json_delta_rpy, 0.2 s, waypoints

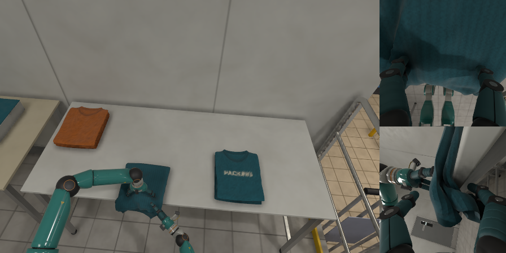R 511 -93 10, 62 76 19, 28 1 -96, 95, tips 0 -57 146, 12 55 147, -12 55 147. L 561 -12 27, 5 0 -100, 0 -100 0, 126, tips 0 75 145, 12 -74 147, -12 -74 147. Base. Camera -55 -301 1332, 67 4 -74, 10 -99 4

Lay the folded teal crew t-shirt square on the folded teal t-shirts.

{"right": {"position": {"x": -1.5, "y": -0.2, "z": 2.6}, "rotation": {"roll": 0.0, "pitch": 3.8, "yaw": 0.0}, "grip": 0.76, "thumb": {"thumb_x": 0.0, "thumb_y": -0.2, "thumb_z": 0.0}, "index": {"index_x": 0.0, "index_y": 0.4, "index_z": 0.0}, "middle": {"middle_x": 0.0, "middle_y": 0.3, "middle_z": 0.0}}, "left": {"position": {"x": 0.0, "y": 0.0, "z": -0.8}, "rotation": {"roll": -0.2, "pitch": 0.0, "yaw": 0.1}, "thumb": {"thumb_x": 0.0, "thumb_y": -0.4, "thumb_z": 0.1}, "index": {"index_x": 0.0, "index_y": 0.3, "index_z": 0.5}, "middle": {"middle_x": 0.0, "middle_y": 0.7, "middle_z": 0.3}}}
